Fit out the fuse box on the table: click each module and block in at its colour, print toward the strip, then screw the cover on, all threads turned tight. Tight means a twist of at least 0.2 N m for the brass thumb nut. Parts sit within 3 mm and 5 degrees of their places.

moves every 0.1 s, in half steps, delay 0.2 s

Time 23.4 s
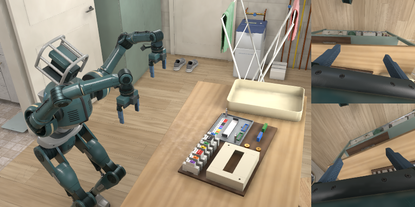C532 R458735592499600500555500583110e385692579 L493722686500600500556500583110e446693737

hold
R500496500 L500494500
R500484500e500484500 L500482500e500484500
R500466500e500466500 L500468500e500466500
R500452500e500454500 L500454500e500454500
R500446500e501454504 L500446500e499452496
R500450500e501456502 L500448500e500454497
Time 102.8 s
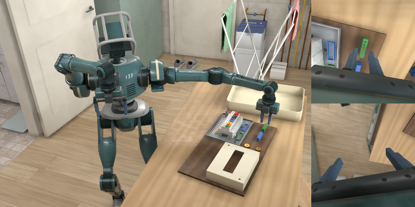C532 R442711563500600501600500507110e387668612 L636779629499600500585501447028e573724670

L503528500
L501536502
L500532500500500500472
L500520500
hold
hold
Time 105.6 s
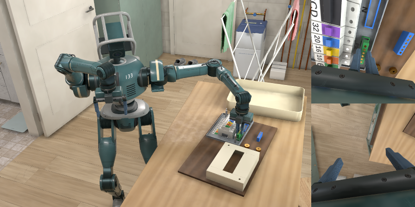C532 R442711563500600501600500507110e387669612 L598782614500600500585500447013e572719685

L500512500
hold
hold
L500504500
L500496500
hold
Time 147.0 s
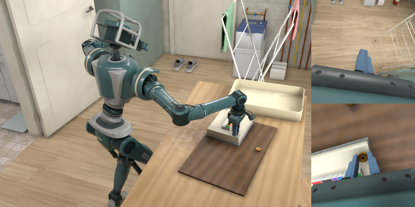C532 R590775604500600500444500417023e519727581 L472756847547567557578499437000e373727801

R501504502501620504500
R501504502500620503500
R501504502500620503500e504500502
R500504500500620503500
R500504500500614503500
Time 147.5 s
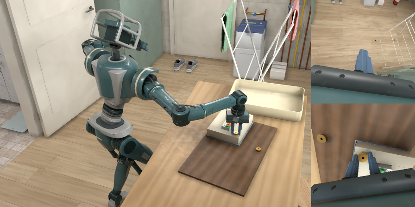C532 R591775604500600500402500520023e520727581 L472756847547567557578499437000e373727801

R500504500500574503500e501502502
R500504500500530503500
hold
hold
R500504500501450502510
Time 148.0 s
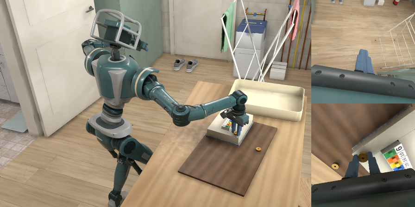C532 R591775604500600500442500582023e520727581 L472756847547567557578499437000e373727801

R500502500501402502500e500498500
R500498500502378499500
R497496500502376499500e500504500
R497496500502374499500
R499498498502374499500
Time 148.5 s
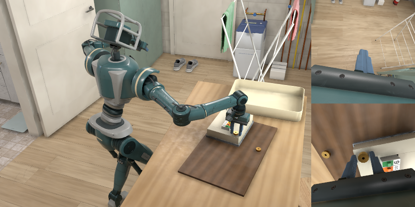C532 R591776604499600500408499540033e520727581 L472756847547567557578499437000e373727801

R499498498502376499500e500500500
R500498500502376499500
R500500500502376499500
R500500500500374497500e500500500
R500500500500376497500
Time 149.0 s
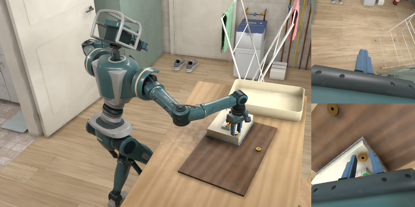C532 R590775603499600501418499443033e520727581 L472756847547567557578499437000e373727801

R500500500502376499500
R500500500502376499500e500500500
R500500500502376499500
R500500500502376499500
R500500500502374499500e500496500
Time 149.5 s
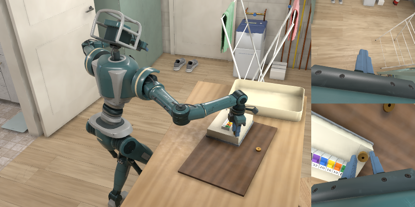C532 R590775603499600500527501404033e520726581 L472756847547567557578499437000e373727801

R500500500502376499500
R500500500502376499500e497504500
R500500500500376497500
R500500500500374497500
R500502500500376500500e497500500
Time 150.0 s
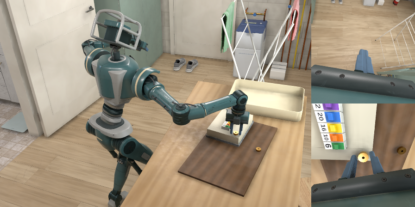C532 R590775603499600501598502482033e520726581 L472756847547567557578499437000e373727801

R500500500502376499500
R500500500502374499500
R499500498500392500483e500498500
R501500502500474500500
R501500502500566500500e504506502
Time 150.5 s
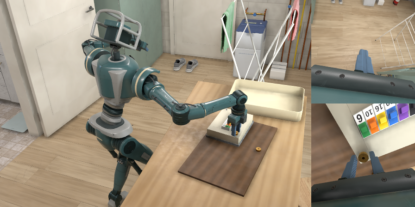C532 R590775603499600500568500574033e519725581 L472756847547567557578499437000e373727801

R500500500498614501500
R500500500498624501500
R499500498498624501500e500500500
R499500498498624501500
R499500498500624503500e501506502
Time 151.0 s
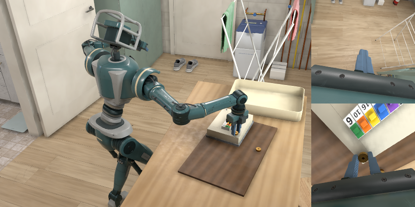C532 R591775604499600500588501547025e520725581 L472756847547567557578499437000e373727801

R499500498500626503500
R499500498500624503500e501506502
R499500498498624504500
R497500500498626504500
R497502500500626503500e500500500
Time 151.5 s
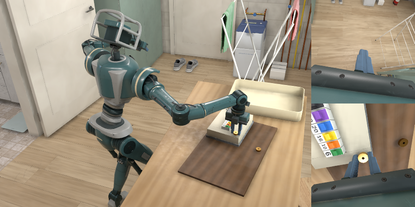C532 R591775604500600500581500441025e519726581 L472756847547567557578499437000e373727801

R497502500500626503500
R497502500500624503500e504506502
R497502500500624503500
R497502500500624503500
R497502500500624503500e497504500
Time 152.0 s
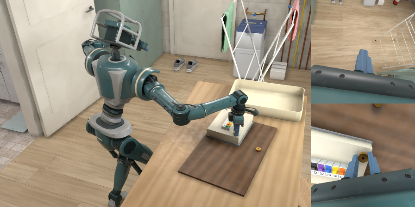C532 R591775603499600500493500400025e520726581 L472756847547567557578499437000e373727801

R497502500498624504500
R498502501498624504500e501504502
R498502501498624504500
R498500501500626503500e504504502
R498500501500624503500
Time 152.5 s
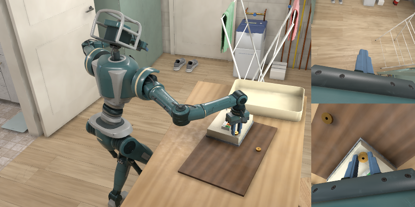C532 R591775603499600500404500472024e520727581 L472756847547567557578499437000e373727801

R498500501500624503500e501504502
R498500501500616503500
R498500501500576503500
hold
hold
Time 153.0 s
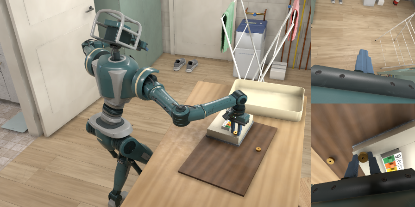C532 R590775603499600500432500573024e520727581 L472756847547567557578499437000e373727801

hold
R500500500502450499510
R500500500502400499509e500504500
R500500500503378500500
R501500502503378500500
